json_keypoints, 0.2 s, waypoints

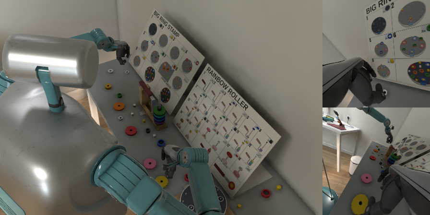R 342 -135 854, -24 19 -95, 60 80 1, 31, tips 16 15 108, 16 79 108, 7 44 74. L 669 383 876, 13 -28 -95, -91 -42 0, 12, tips 18 -28 107, 17 -66 107, 6 -44 75. Base. Camera -254 -628 1975, 53 45 -72, 66 -75 1
{"right": {"points": [370.8, -157.2, 968.6, 326.9, -155.3, 854.0, 357.9, -114.3, 854.3], "thumb": [16.1, 14.9, 107.6], "index": [16.1, 79.0, 108.5], "middle": [6.6, 43.6, 74.0]}, "left": {"points": [653.1, 417.1, 990.3, 654.1, 376.6, 876.2, 683.3, 390.2, 876.1], "thumb": [17.6, -27.8, 106.7], "index": [17.5, -66.3, 107.4], "middle": [6.5, -43.6, 74.6]}, "base": [0.0, 0.0, 0.000]}

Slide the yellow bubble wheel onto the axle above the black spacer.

{"right": {"points": [350.8, -171.8, 945.3, 305.5, -171.0, 831.3, 335.2, -129.2, 831.3], "thumb": [16.1, 14.7, 107.7], "index": [16.1, 79.2, 108.5], "middle": [6.6, 43.7, 73.6]}, "left": {"points": [653.4, 417.1, 990.3, 654.2, 376.7, 876.2, 683.6, 390.4, 876.1], "thumb": [17.8, -27.5, 105.9], "index": [17.4, -66.8, 107.5], "middle": [6.5, -43.6, 74.8]}, "base": [0.0, 0.1, 0.000]}
